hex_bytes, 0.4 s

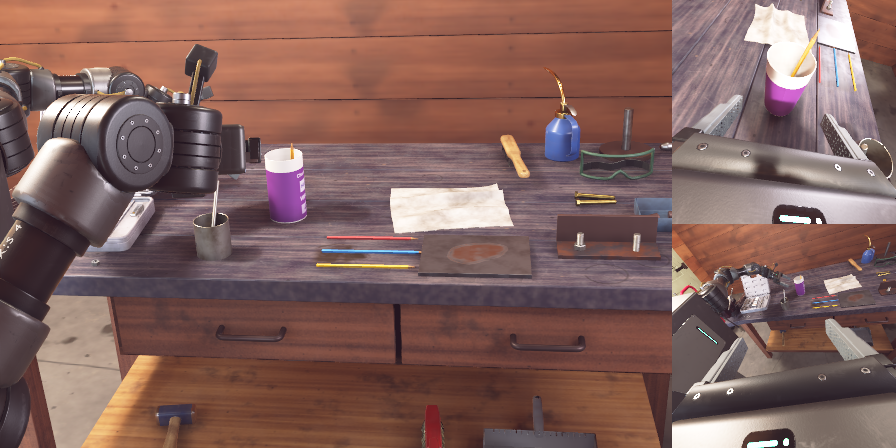R -172 338 952, -10 35 93, 99 5 9, 110. L -233 667 1811, 81 57 -12, -15 0 -99, 110. Camera 1609, -2 41 91, 100 6 0

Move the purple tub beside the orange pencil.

8008008008008008000008447FA9A47EF8087EB254
